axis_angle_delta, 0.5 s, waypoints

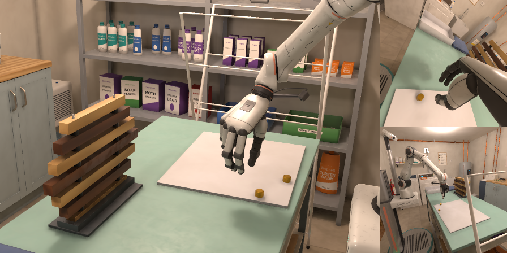R 485 -151 111, 2 0 -100, 42 91 1, 41, tips 22 35 177, 34 97 178, 9 97 178, -14 57 94, -30 55 85. Base. Camera 221 1047 664, 32 -88 -34, -94 -35 2

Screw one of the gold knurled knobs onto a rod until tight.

position: -5.1 -3.3 -4.3; rotation: -0.01 0.09 1.00 10.6; thumb: 0.0 0.0 0.0; index: 0.0 0.0 0.0; ring: 0.0 0.0 0.0; little: 0.0 0.0 0.0
